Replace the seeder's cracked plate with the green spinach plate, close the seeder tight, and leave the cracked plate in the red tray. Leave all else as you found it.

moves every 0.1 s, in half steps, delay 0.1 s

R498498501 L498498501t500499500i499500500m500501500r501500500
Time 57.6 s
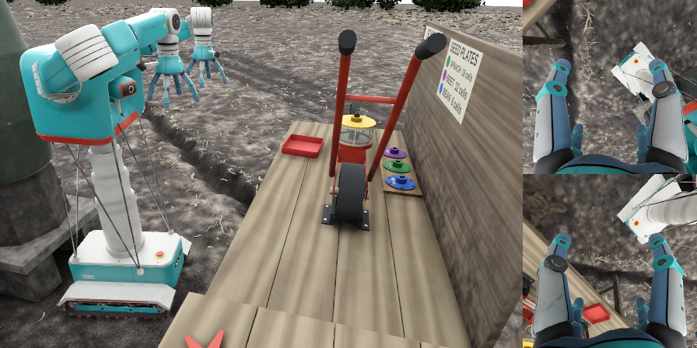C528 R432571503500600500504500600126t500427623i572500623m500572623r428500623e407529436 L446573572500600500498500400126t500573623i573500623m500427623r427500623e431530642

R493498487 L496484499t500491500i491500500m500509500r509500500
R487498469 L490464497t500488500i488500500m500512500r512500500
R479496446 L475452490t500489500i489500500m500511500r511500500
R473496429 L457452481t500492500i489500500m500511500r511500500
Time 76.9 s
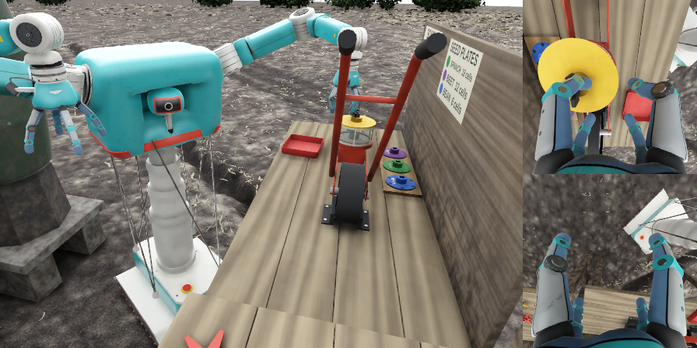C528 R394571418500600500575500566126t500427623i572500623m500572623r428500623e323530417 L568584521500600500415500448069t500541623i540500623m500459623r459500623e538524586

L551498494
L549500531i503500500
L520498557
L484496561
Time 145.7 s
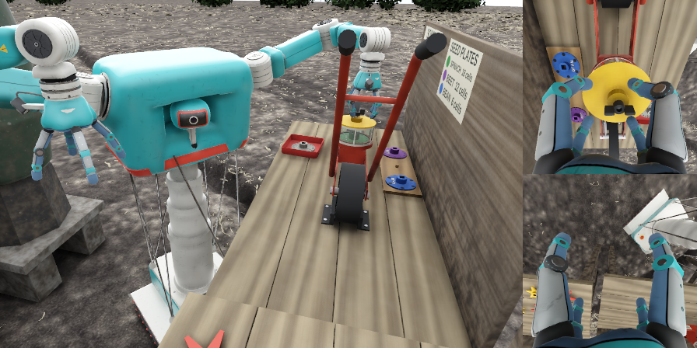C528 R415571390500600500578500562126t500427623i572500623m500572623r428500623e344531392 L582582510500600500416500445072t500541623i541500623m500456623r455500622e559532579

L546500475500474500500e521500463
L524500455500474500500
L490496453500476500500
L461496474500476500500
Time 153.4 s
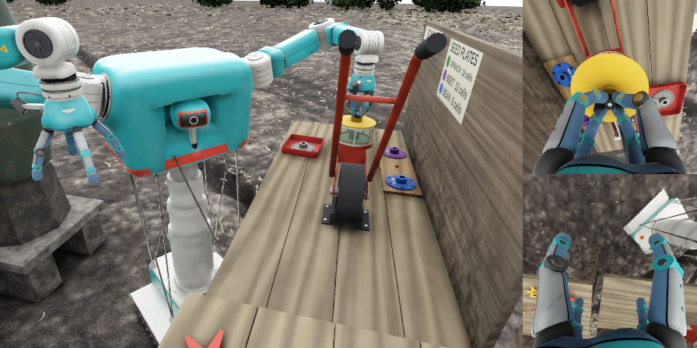C528 R415571390500600500578500562126t500427623i572500623m500572623r428500623e344531392 L577585514500600500402500480012t500513623i512500622m500487623r488500622e555532583

Lt500483490i477501485m500523485r523501485
Lt500481488i475501482m500526482r526501482
L498494501500500500500t500482489i476501484m500524484r524501484
Lt500485491i480501487m500521487r520501487
Lt500492496i489500494m500511494r511500494
Lt500499500i499500500m500501500r501500500
Lt500501500i501500500m500499500r499500500
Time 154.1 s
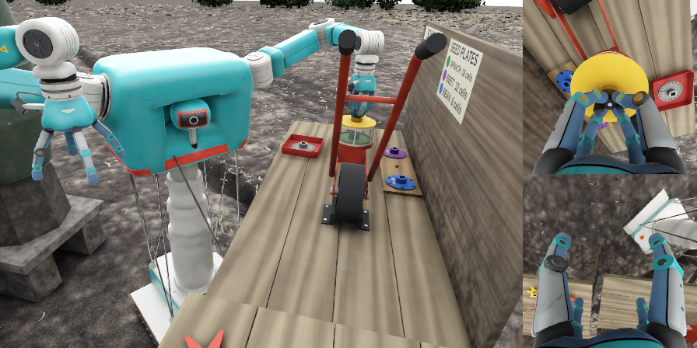C528 R415571390500600500578500562126t500427623i572500623m500572623r428500623e344531392 L577585514500600500401500489013t500513623i513500622m500487623r487500623e555532583

L498494501t500503500i502500500m500498500r498500500
Lt500504499i503500499m500497499r497500499
Lt500508499i508500499m500492499r492500499
Lt500516500i516500500m500482499r484500500
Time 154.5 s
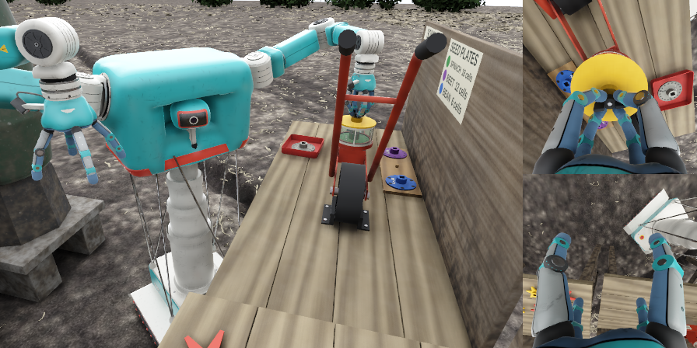C528 R415571390500600500578500562126t500427623i572500623m500572623r428500623e344531392 L577584514500600500401500489020t500517623i516500622m500484623r484500623e555532583

Lt500518500i520500501m500477499r480500501
Lm500484500
Lm500492500
L499500503500478500500
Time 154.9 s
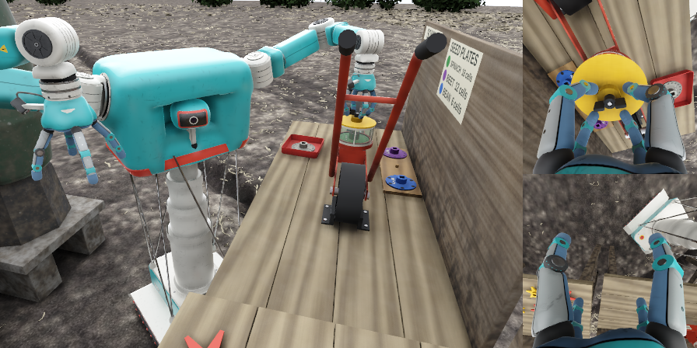C528 R415571390500600500578500562126t500427623i572500623m500572623r428500623e344531392 L577584514500600500401500489058t500535623i534500623m500464622r466500623e555532583

L499500503500436500500
L500498500501406502500
L500496500501396502500
L498498501500394500500
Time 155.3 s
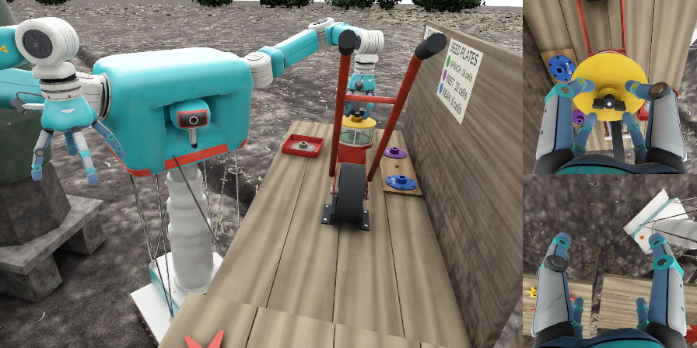C528 R415571390500600500578500562126t500427623i572500623m500572623r428500623e344531392 L577585514500600500418500442060t500536623i536500623m500463623r464500623e556532583

L499498503500394500500
L499498503500394500500
L500498500501394502500
L500498500501394502500
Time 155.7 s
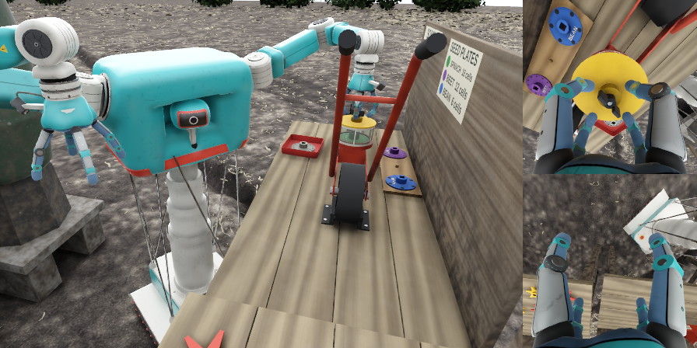C528 R415571390500600500578500562126t500427623i572500623m500572623r428500623e344531392 L577585514500600500483500401060t500536623i536500623m500463623r464500623e555532584

L500496500500394500500
L498496501500394500500
L498498501500394500500
L501498502501396502500
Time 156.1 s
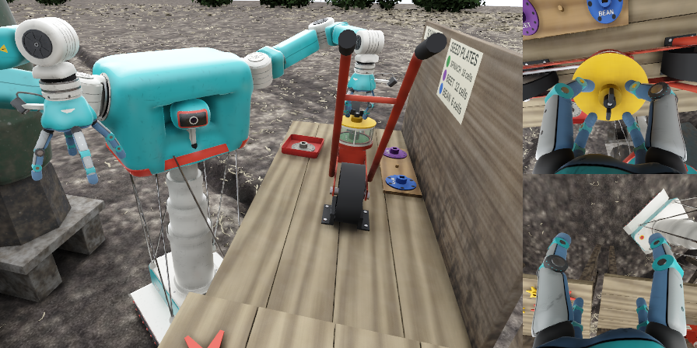C528 R415571390500600500578500562126t500427623i572500623m500572623r428500623e344531392 L577585514500600500558500419060t500536623i536500623m500463623r464500623e555531584

L501498502501394502500
L498498501501394502500
L498498501502394499500
L500496500502418499500
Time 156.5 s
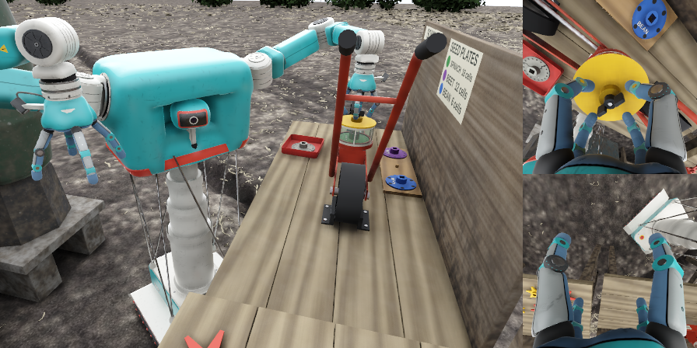C528 R415571390500600500578500562126t500427623i572500623m500572623r428500623e344531392 L577585514500600500599500483060t500536623i536500623m500463623r464500623e555531584

L500498500500460500500
hold
hold
L499496503500500500500
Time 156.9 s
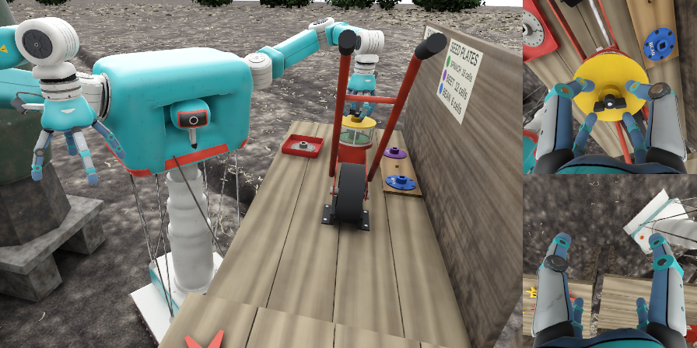C528 R415571390500600500578500562126t500427623i572500623m500572623r428500623e344531392 L577585514500600500599500511060t500536623i536500623m500463623r464500623e555531583

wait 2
Lt500492500i492500500m500508500r509500500
Lt500489500i488500500m500511500r512500500
Lt500489500i488500500m500511500r512500500
Lt500489500i488500500m500511500r513500500
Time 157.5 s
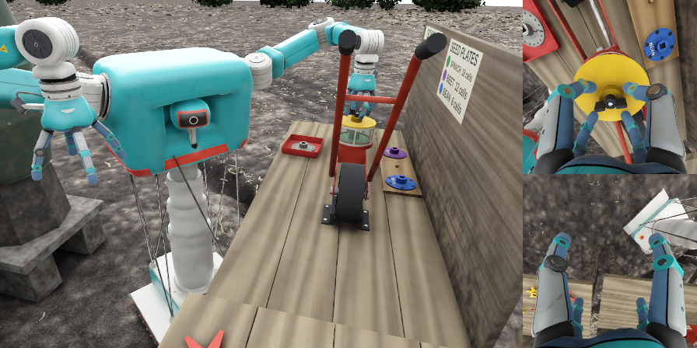C528 R415571390500600500578500562126t500427623i572500623m500572623r428500623e344531392 L577585514500600500599500511045t500528623i529500623m500470623r471500623e555531584

Lt500489500i488500500m500511500r513500500
Lt500489500i488500500m500511500r513500499
Lt500490500i492500500m500511500r506500499
Lt500495500i494500499m500505500r506500499
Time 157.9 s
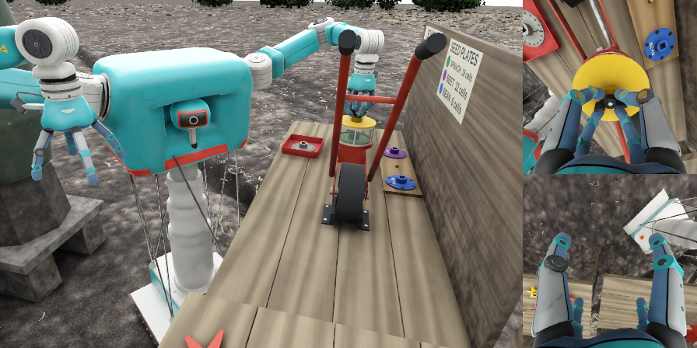C528 R415571390500600500578500562126t500427623i572500623m500572623r428500623e344531392 L577585514500600500599500511020t500516623i516500624m500482623r485500623e555531584

Lt500499500m500501500r502500500
Lt500492495i488500494m500511494r514500493
Lt500483489i477500485m500523485r524500484
Lt500478485i471500478m500529479r531500477
L498498501500520500500m500527481
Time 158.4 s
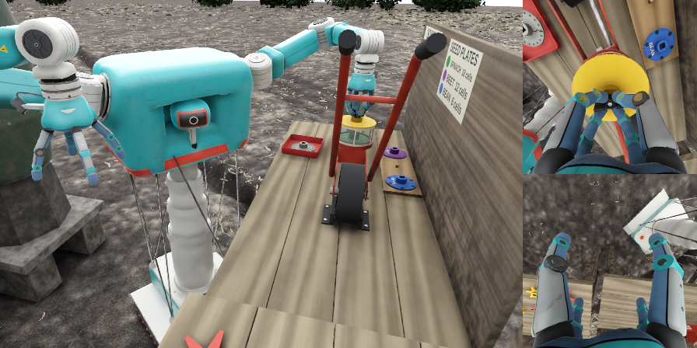C528 R415571390500600500578500562126t500427623i572500623m500572623r428500623e344531392 L577585514500600500599500511013t500513622i512500622m500487622r487500623e555531584

L498496501500558500500t500480487i472500480m500526482
L498496501500586500500r529500479
L498496501499594498500
L498496501499594498500
